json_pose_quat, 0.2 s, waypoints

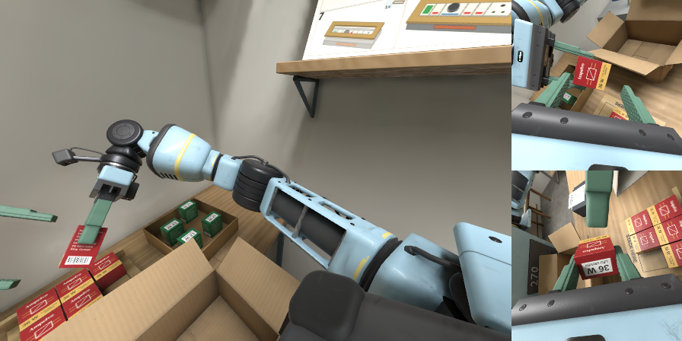R 562 -38 225, -44 64 -64, 86 10 -49, 53. L 578 28 241, -48 -76 -45, -47 65 -60, 84. Base. Camera 183 -69 469, 59 -68 -44, -75 -66 0
{"right": {"position": [0.562, -0.038, 0.225], "rotation": [0.423, -0.668, -0.609, -0.058], "gripper": 0.053}, "left": {"position": [0.578, 0.028, 0.241], "rotation": [0.339, 0.116, -0.843, 0.401], "gripper": 0.084}, "base": [0.000, 0.000, 0.000]}

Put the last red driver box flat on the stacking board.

{"right": {"position": [0.563, -0.035, 0.227], "rotation": [0.430, -0.659, -0.615, -0.061], "gripper": 0.045}, "left": {"position": [0.578, 0.029, 0.244], "rotation": [0.350, 0.100, -0.840, 0.403]}}
